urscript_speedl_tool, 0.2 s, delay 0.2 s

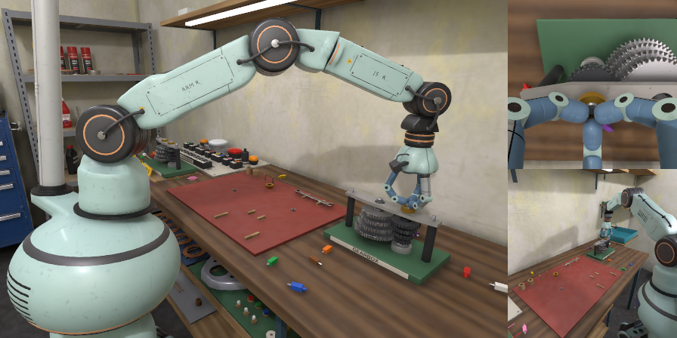R 373 304 676, 1 100 -1, -13 1 99, 7, tips 0 -13 131, 9 5 131, -9 6 130. Base. Camera 1246, 0 30 95, 100 -1 0

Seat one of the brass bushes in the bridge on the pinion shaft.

speedl(in_tool([0.000, 0.000, 0.020, 0.00, 0.00, 0.00]), a=5)
rq_move(235)
set_thumb([0.000, 0.000, 0.000])
set_index([0.000, 0.000, 0.000])
set_middle([0.000, 0.000, 0.000])
set_base([0.000, 0.000, 0.00])
